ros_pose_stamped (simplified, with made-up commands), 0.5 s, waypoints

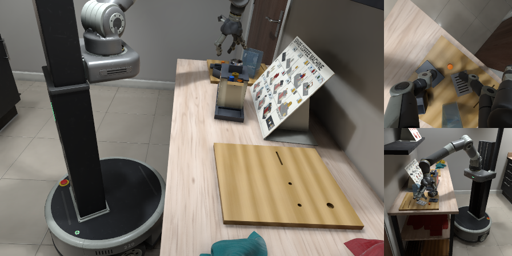R 716 120 897, 2 22 -98, 99 11 4, 51, tips 0 -38 176, 30 124 157, 0 36 178, -30 125 157. Base. Camera -188 -994 1329, 46 69 -55, 86 -51 8
pose: {position: {x: 0.7165, y: 0.1200, z: 0.8969}, orientation: {x: -0.663, y: -0.741, z: -0.087, w: 0.066}}
gripper: {position: 0.0507}
thumb: {thumb_x: 0.0000, thumb_y: -0.0382, thumb_z: 0.1760}
index: {index_x: 0.0303, index_y: 0.1243, index_z: 0.1574}
middle: {middle_x: 0.0000, middle_y: 0.0358, middle_z: 0.1779}
ring: {ring_x: -0.0303, ring_y: 0.1248, ring_z: 0.1570}
base: {forward: 0.0000, left: 0.0000, turn_left: 0.000}

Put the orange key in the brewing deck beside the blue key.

pose: {position: {x: 0.7275, y: 0.1319, z: 0.8744}, orientation: {x: -0.660, y: -0.742, z: -0.095, w: 0.066}}
thumb: {thumb_x: 0.0000, thumb_y: -0.0380, thumb_z: 0.1759}
index: {index_x: 0.0303, index_y: 0.1239, index_z: 0.1579}
middle: {middle_x: 0.0000, middle_y: 0.0358, middle_z: 0.1778}
ring: {ring_x: -0.0303, ring_y: 0.1246, ring_z: 0.1570}
